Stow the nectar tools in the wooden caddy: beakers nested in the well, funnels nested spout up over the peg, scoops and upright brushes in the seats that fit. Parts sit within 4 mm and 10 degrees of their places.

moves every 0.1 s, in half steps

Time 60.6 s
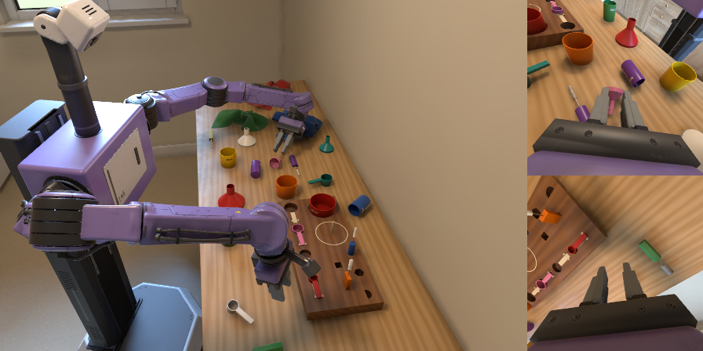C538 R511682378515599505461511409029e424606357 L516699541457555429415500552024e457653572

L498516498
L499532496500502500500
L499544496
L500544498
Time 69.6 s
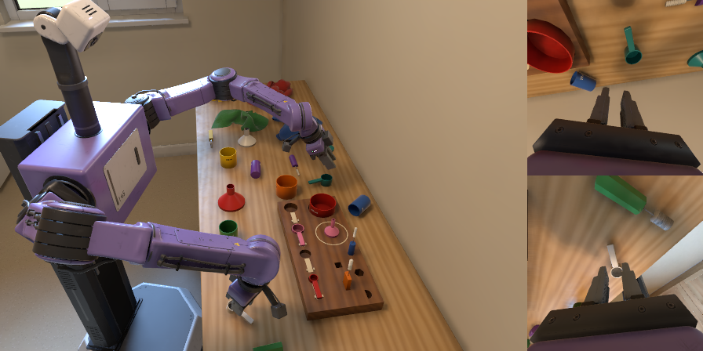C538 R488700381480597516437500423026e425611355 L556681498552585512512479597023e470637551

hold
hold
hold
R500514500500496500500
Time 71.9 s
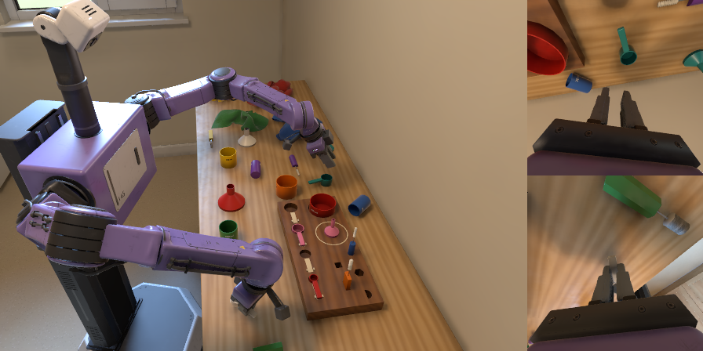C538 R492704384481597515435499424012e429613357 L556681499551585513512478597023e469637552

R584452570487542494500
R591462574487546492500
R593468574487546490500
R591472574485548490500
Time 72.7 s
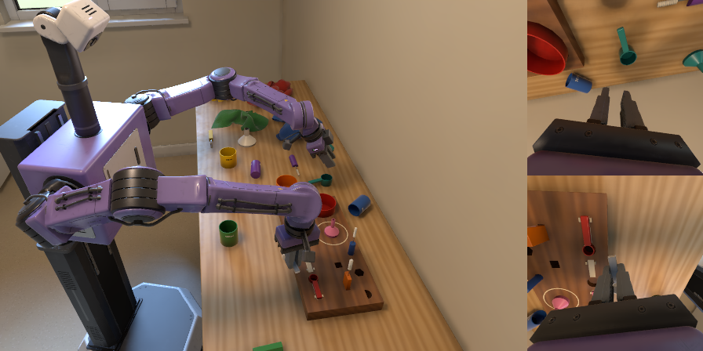C538 R521693408496600505405497468012e446615384 L556681500551585513512478597023e469637552

R567520551489534492500
R547534536493522493500
R525532518497512495500
R511520506
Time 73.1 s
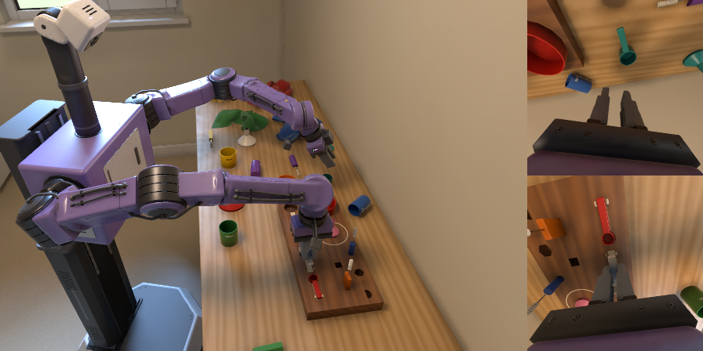C538 R531697416500600500401500484012e452623395 L557682500551585513512478597023e469637552

hold
hold
hold
R498506500
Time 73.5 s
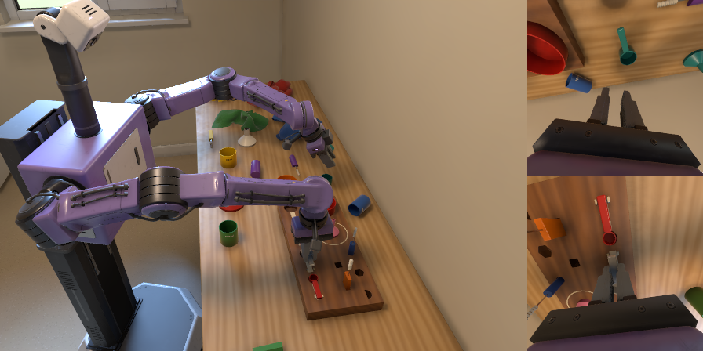C538 R531698416500600500401500485012e452624395 L556681500551585513512478597023e469637552

R498512500500502500500
R498518500
R500518500
R500520500
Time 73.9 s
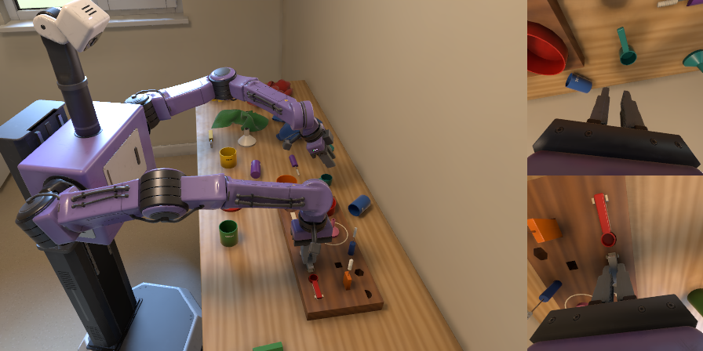C538 R531701416500600500401500485012e452625394 L556681500551585513513478597023e469637552

R500520500
R500518500
R500512498
hold
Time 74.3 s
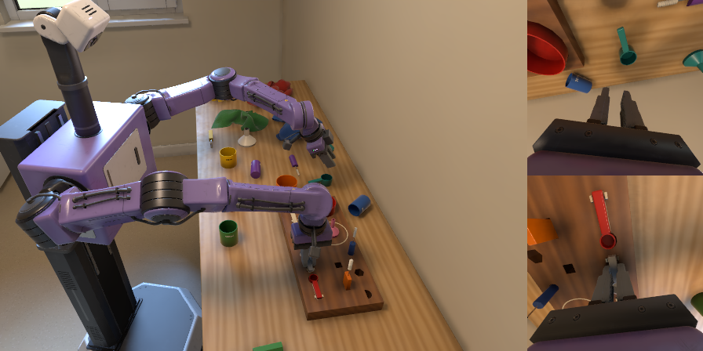C538 R531704415500600500401500486012e453626394 L557682500551585513513478597023e469637552

R500502500
hold
hold
R500500500500500500514
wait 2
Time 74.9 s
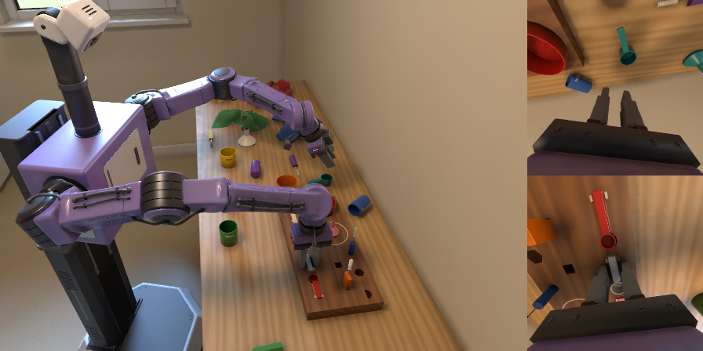C538 R531704415500600500401500486026e453626394 L557682500551585513512478597023e469637552

hold
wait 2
R495470491498494500500e492476501 L503500529498492500500
R492442476495484495500 L509500560494484499506
R483424445487464490500 L515502598490474498500
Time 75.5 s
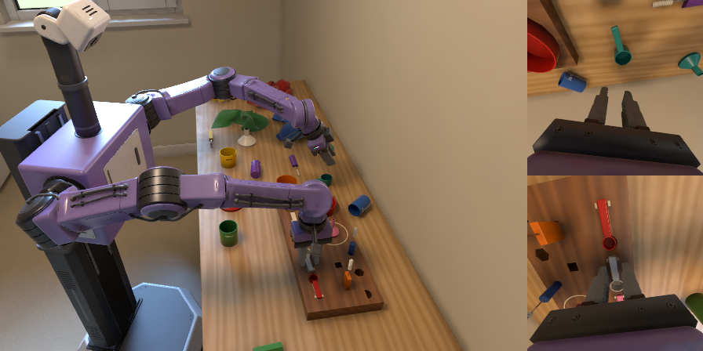C538 R530698413502600499402501481026e451623394 L558682505550585514507479598029e468637554

R469430416482442483500 L515502620488468496500e474508550
R461442392477428480500 L517504632486464496500e471512552
R458452384477420478500 L519508635486464496500e472518550
R460460384475420480500 L518512637486464498500e473516544
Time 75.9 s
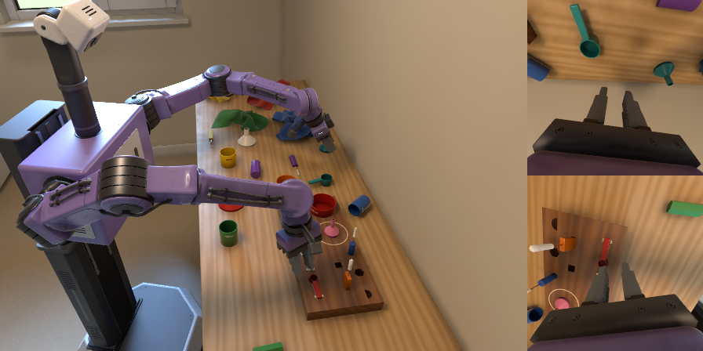C538 R524689396516598490419508442026e441608382 L561683527549585517487487598029e464638562

R461464388475420480500 L518516639488462498500e476516537
R462470395475424480500 L518518639488462496500
R464474399477428480500 L519520635488462496500
R469480416481438483500 L518526628488466496500
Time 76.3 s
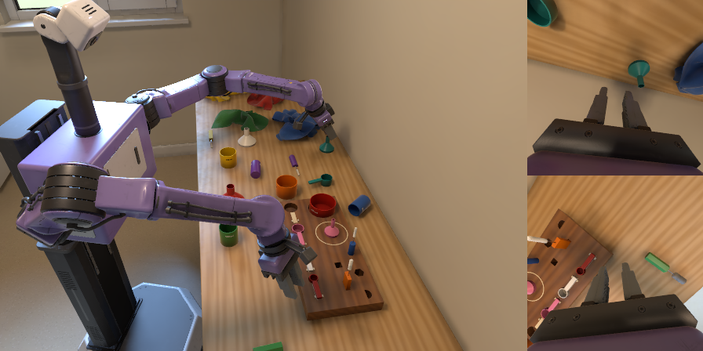C538 R518683378534593487453505412026e426600366 L564686550546586522465495594029e460641568

R476484435486452488500 L515532618488468496500
R486490461491472492500 L511540593492476497500
L508544564494482497500
L504532535
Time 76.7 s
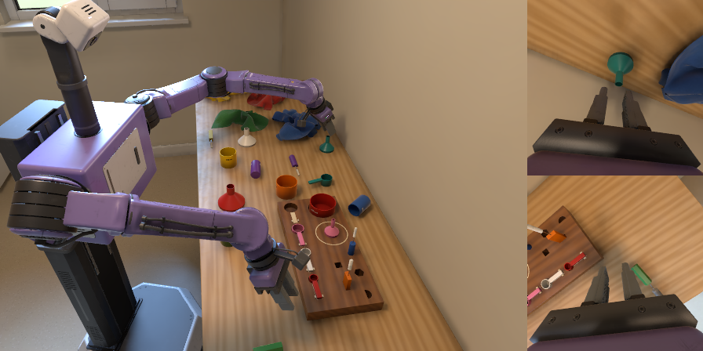C538 R516682371540591489469502405026e418600358 L566692565544587524453500588029e459643569

R500500500
hold
L500500498
hold
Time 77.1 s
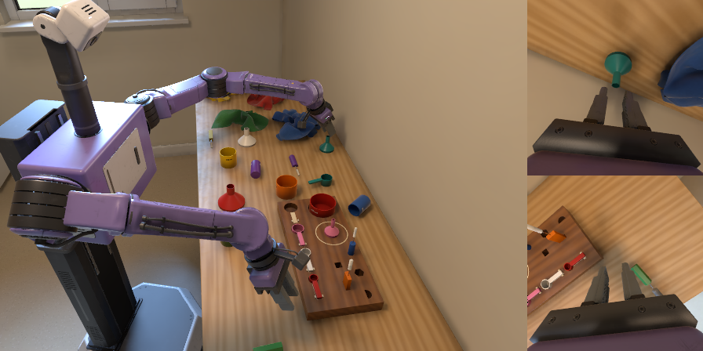C538 R516682371540591489468502405026e418600358 L566693566544586524452500588029e459643570

hold
hold
hold
L498516500e500514502
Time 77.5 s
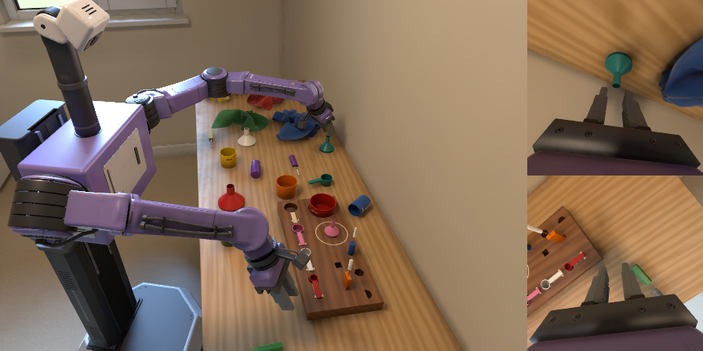C538 R516682371540591489468502405026e418600358 L566694566544586524452500588029e459643569

L498532498
L498546498
L500546498
L500538498
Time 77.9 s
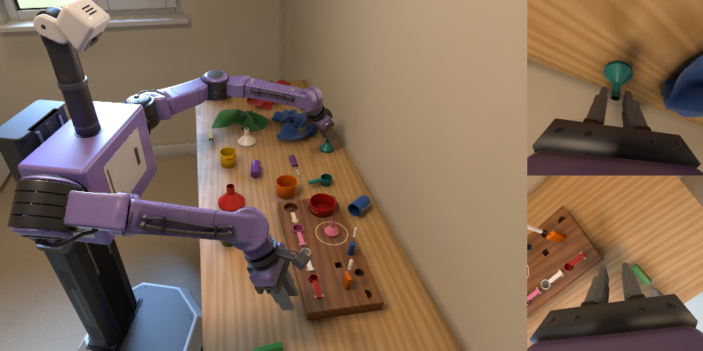C538 R516682371540591489468502405026e418600359 L566701566544587524452500588029e459646569

L498530500
L498516500500500500500
L498510500
L500504500
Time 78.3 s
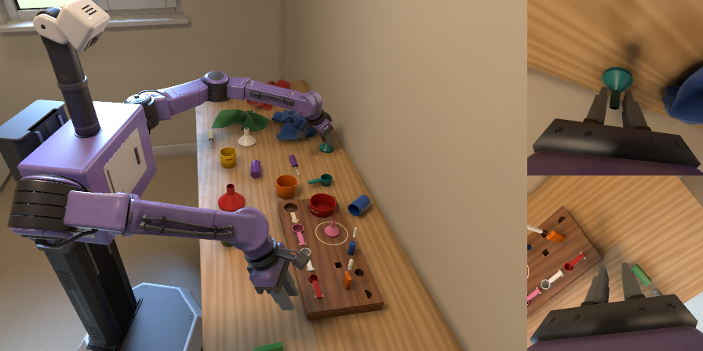C538 R516682371540591489468502405026e418600358 L566704566544587524452500588029e460647569

L500502500500500500471
hold
hold
hold
hold
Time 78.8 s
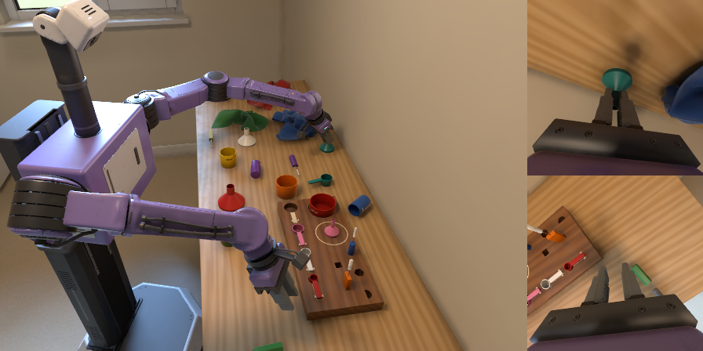C538 R515682371540591489468502405026e418600358 L566704566544587524452500588014e460647569

hold
L500478486500506500500
L498454465500512500500
L494436424500528500500
L490438389500540502500e500484500
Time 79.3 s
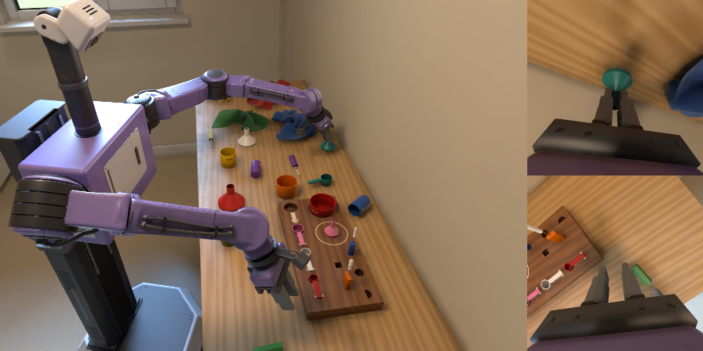C538 R516682371540591489468502405026e418600359 L565698561546586521458500591014e459645570

L486446360500550502500e501486496
L486454350500554500500e510494489
L486460346500556500500
L484462346500556500500
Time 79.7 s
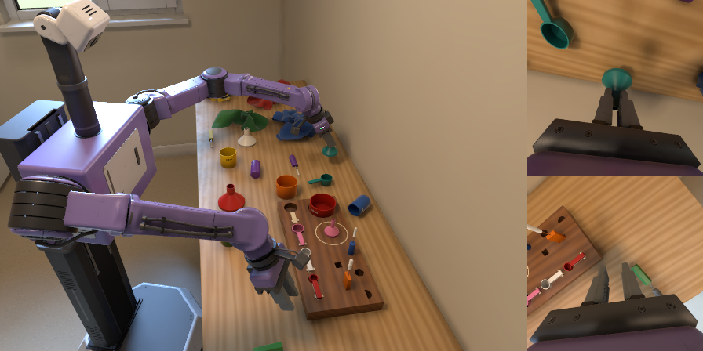C538 R516682371540591489468502405026e418601359 L563690537549587507486500599014e460643569

L484464346500556500500
L483464343500556500500e529490460
L483466343500556500500e527494458
L480468345500556500500e530498452
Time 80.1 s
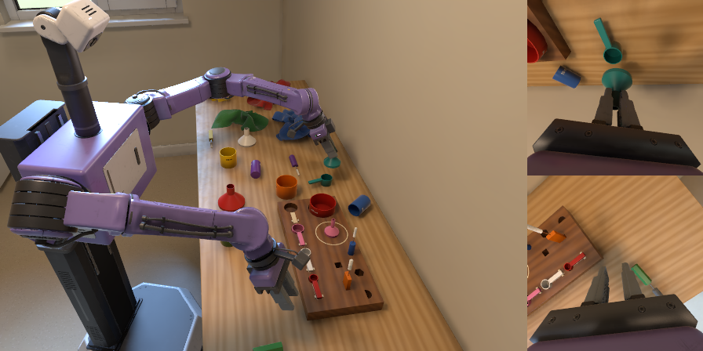C538 R516682371540591489468502405026e418600359 L560684511549587491519499598014e464641563

L480472345498558500500e536496441
L480474345498558500500e535498435
L479476343498558500500e536498425
L479476345500556500500e533502418
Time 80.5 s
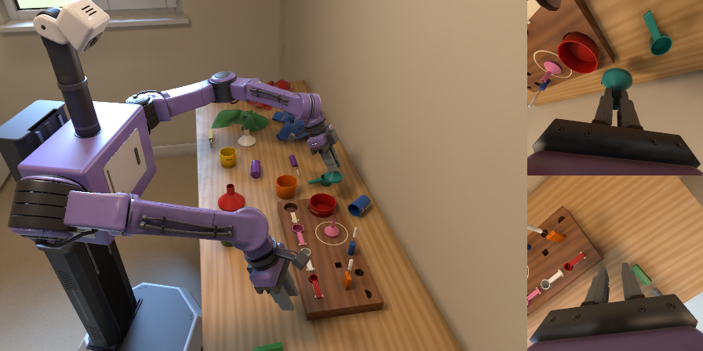C538 R516682371540591489468502405026e418601359 L557679484543587475551500586014e470640552

L479478345500556500500
L478482347500556500500
L480488351498556500500
L480498361498552500500e518510391
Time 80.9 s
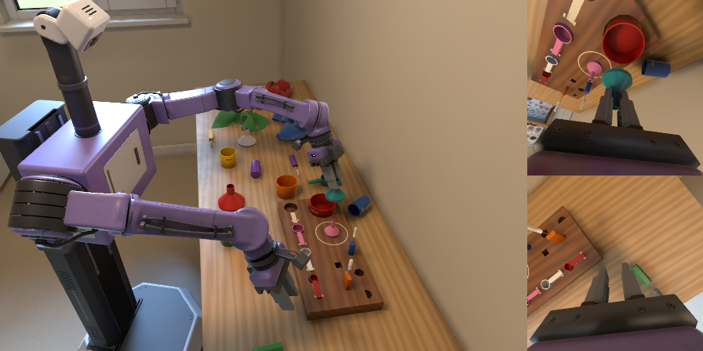C538 R516682371540591489468502405026e418600359 L554676458532587463576500565014e475640535

L484514388498540500500e511518409
L487528419500528498500e507522430
L493526456500516498500
hold
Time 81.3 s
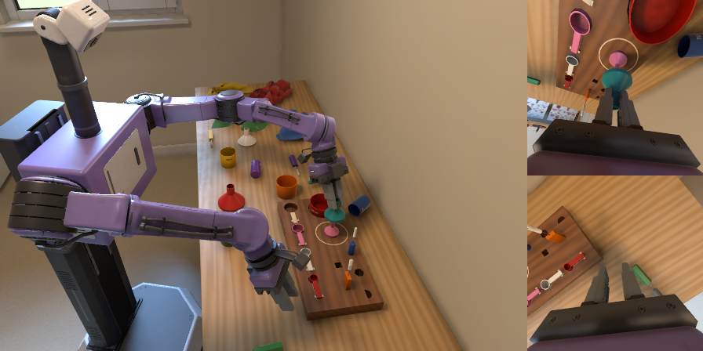C538 R516682371540591489468502405026e418601359 L551679442524587457587500548014e476643522

hold
hold
hold
L500510502502500502500
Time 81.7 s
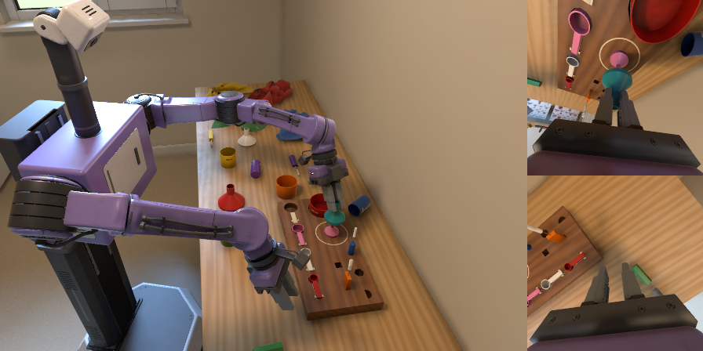C538 R516682371540591489468502405026e418601359 L551680442524587457588499548014e476643522

L499522504503500505500
L499536504
L500542502
L500544500
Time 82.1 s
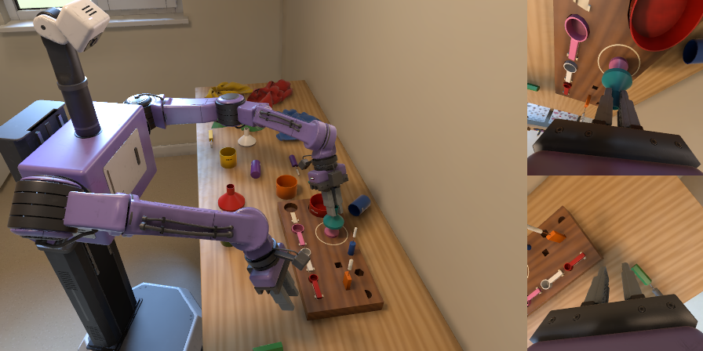C538 R516682371540591489468502405026e418601359 L551685442522588458588501547014e476645521

L500546500
L500546500
L500544502
L500532502
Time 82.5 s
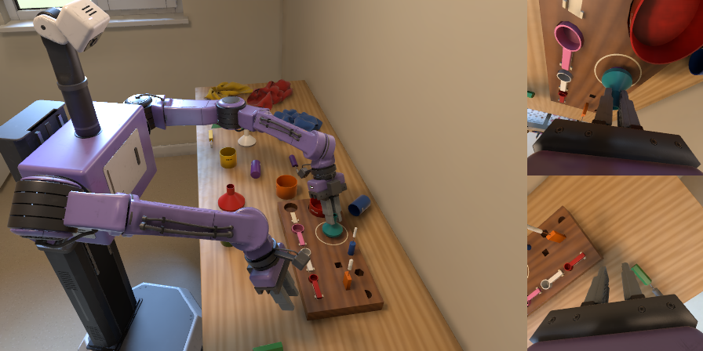C538 R516682371540591489468502405026e418601359 L551693442522588458588501548014e476648521

L500520500
hold
L498504500
hold
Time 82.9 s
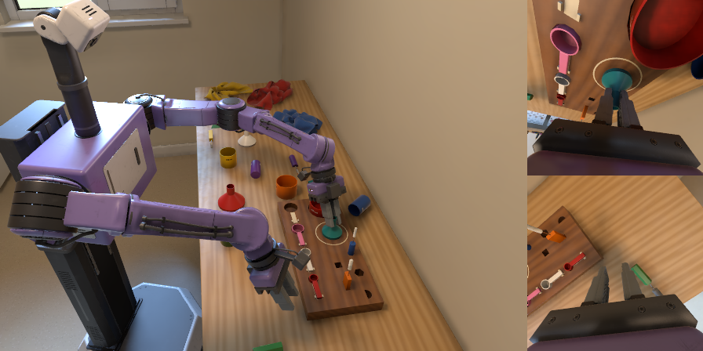C538 R516682371540591489468502405026e418601359 L551695442522588458588501548014e476649522

hold
hold
L500500500500500500514
hold
hold
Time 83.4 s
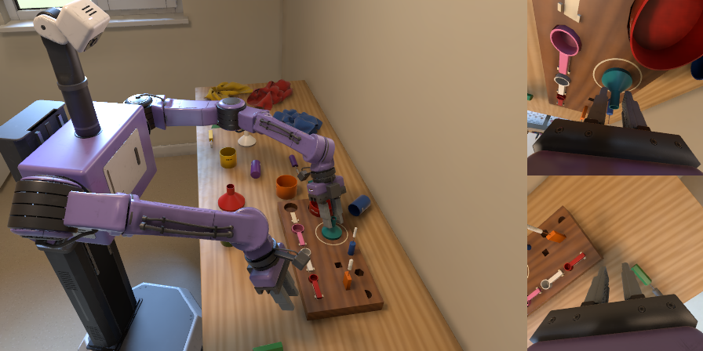C538 R516682371540591489468502405026e418601359 L551695442522588458588501548028e477649522

hold
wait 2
R488512488497486491512e479500482 L500472500e500494498
R474526475497474481500e454506460 L497446506e500482502
R456542458497456471500e422522429 L488420524506506501500e499470518
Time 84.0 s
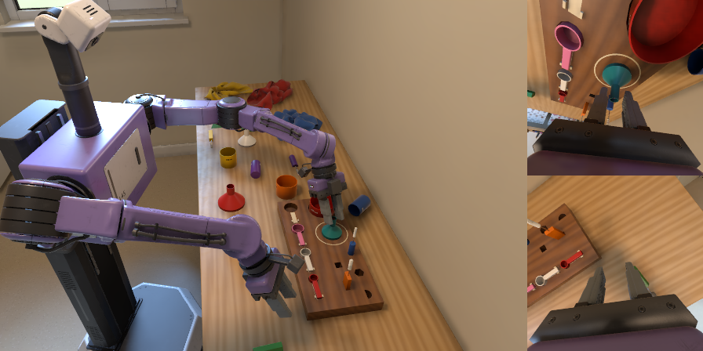C538 R514684369546588491477502403038e415601356 L551690443522588458588501547028e477648522

R443552452498446463500 L474418550512514502500
R439560452496442461500 L460438583518522503500
R440564460496444463500 L450464607522530504500
R452560470497454469500 L444486623525532506500
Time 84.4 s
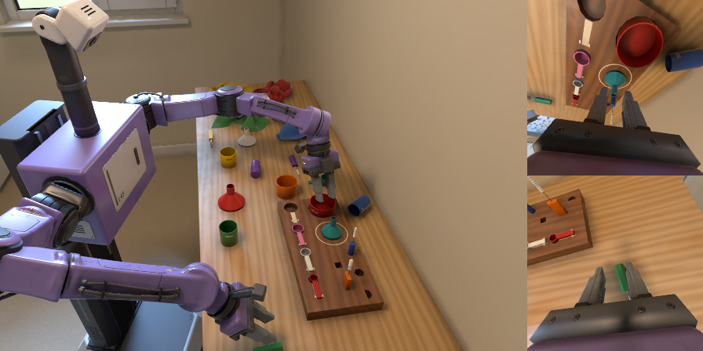C538 R503694361564576508510502400038e399610341 L544680456517592464593497536028e476643531

R465552480498466477500 L442496630527534506500e479492594
R480536489498480486500 L440500630527534506500e475496589
L440504630527536506500e474500583
L440508630527536508500e469496580
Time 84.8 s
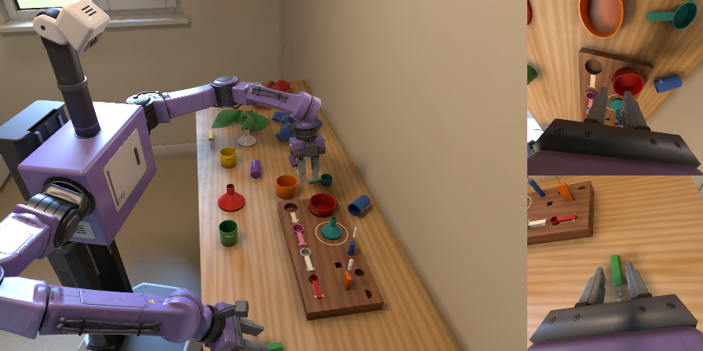C538 R500700359569571515522499402038e391619335 L535680477508597476599495516028e472641547

L442510630527534508500e465496577
L445512627527532508500e464498571
L447512617525532506500
R500500498 L456512596521526505500
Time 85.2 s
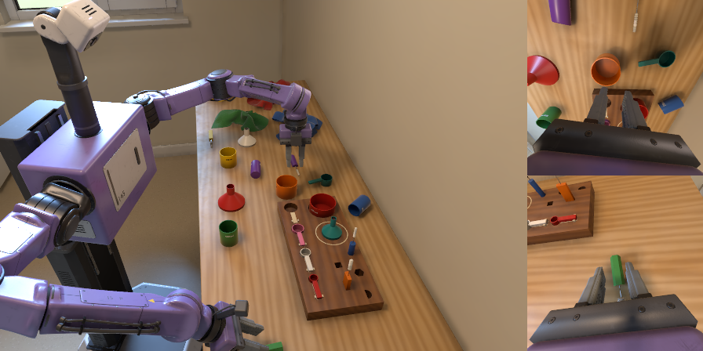C538 R500700359569571515522499402038e391619335 L525682498502599490600498497028e466641560

L466510575517520505500
L480506545512512504500
L490504523
hold
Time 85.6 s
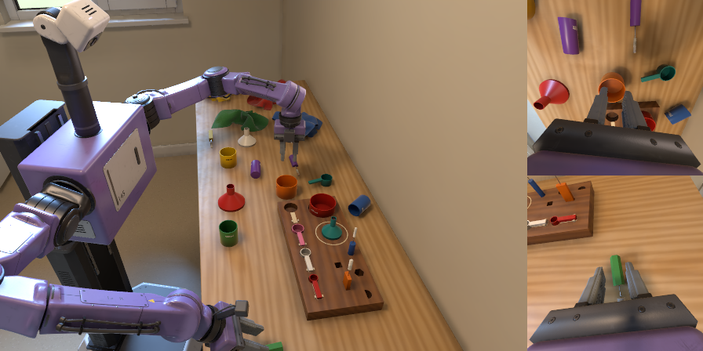C538 R500700359569571515522499402038e391619335 L522683506500600496599499490028e462641565

hold
hold
R500514500
R502530500500498500500
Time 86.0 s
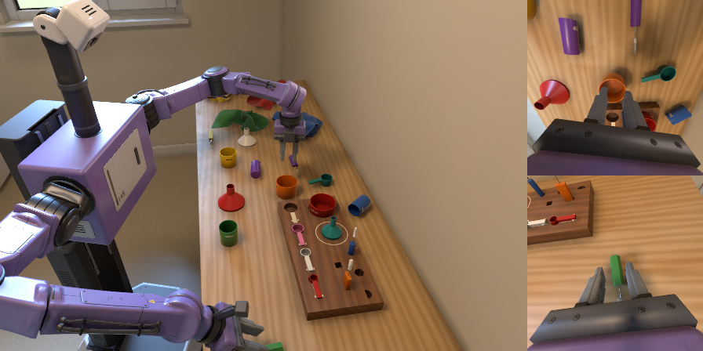C538 R500701359569571515522499402038e391619335 L522683506500600496599500490028e462641565

R502544500
R502544498 L500500500
R502538498
R500528500
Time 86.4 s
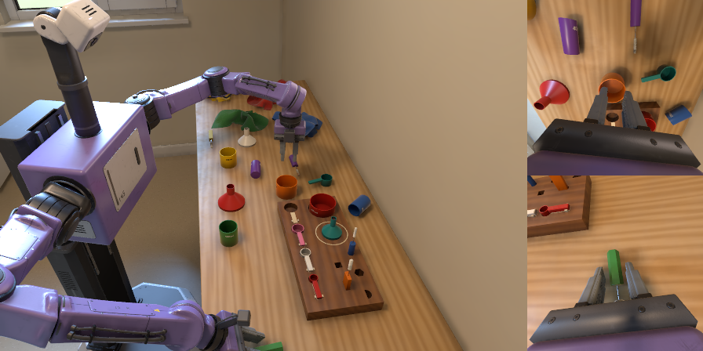C538 R501708359569571516523500403038e394623334 L522683506500600496599500490028e462641565

R500518502
R498510500
R500504500
hold
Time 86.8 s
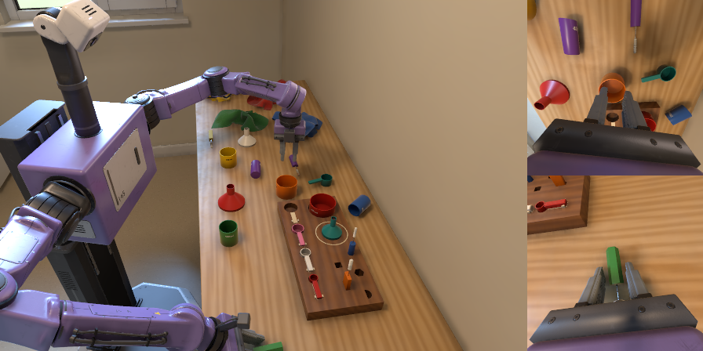C538 R500710359569571516523500403038e394625333 L522683506500600496599500490028e462641565

hold
R500500500500500500462
hold
hold
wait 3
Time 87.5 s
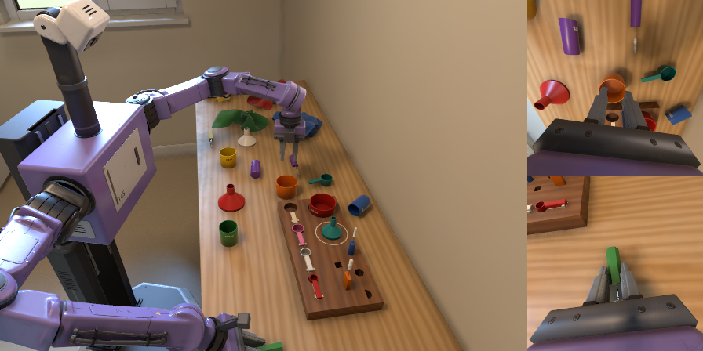C538 R500710359569571516523500403022e394625333 L522683506500600496599500490028e462641565

R504474503496496499500
R511448508490490500500
R529424523473476502500
R544418540459462503500
